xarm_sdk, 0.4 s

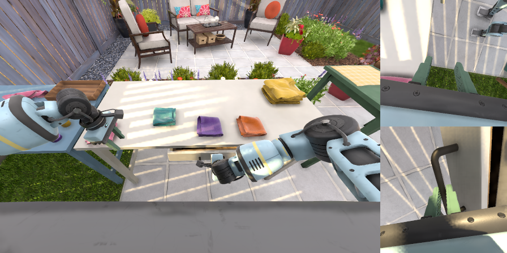R 430 -120 705, 48 2 -88, 88 3 48, 12. L 440 289 911, 0 -17 -99, -100 1 0, 45. Base. Head 0 52. Camera 164 0 1360, 62 0 -78, 0 -100 0
right.set_servo_cartesian([430.0, -120.5, 705.3, 151.4, -0.2, 91.9])
right.set_gripper_position(92)
left.set_servo_cartesian([440.2, 289.2, 910.8, -179.9, -9.9, -90.5])
left.set_gripper_position(346)
base.move(0.0, 0.0, 0.0)
head.move(-0.1, 51.5)

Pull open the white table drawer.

right.set_servo_cartesian([377.7, -122.9, 705.8, 155.5, -0.4, 91.3])
right.set_gripper_position(0)
left.set_servo_cartesian([439.0, 289.1, 911.2, -179.8, -9.9, -90.5])
head.move(0.1, 51.5)
